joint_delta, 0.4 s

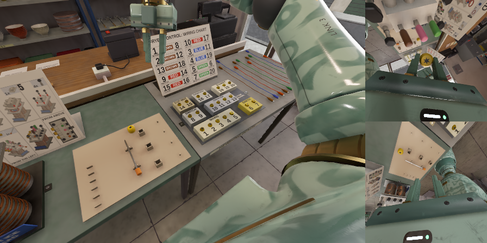R joints 121 32 -101 66 -97 129 35, 532 -194 327, -28 27 -92, -70 -72 0, 30. L joints 114 81 -84 94 -77 90 61, 493 367 360, 36 -67 -65, 83 -10 56, 32. Torso joints 294. Base. Camera 148 -42 519, 54 -35 -76, -54 -84 0

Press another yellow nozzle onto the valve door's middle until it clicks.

R500500500499500500499500 L384525474325677551156490 B500500500
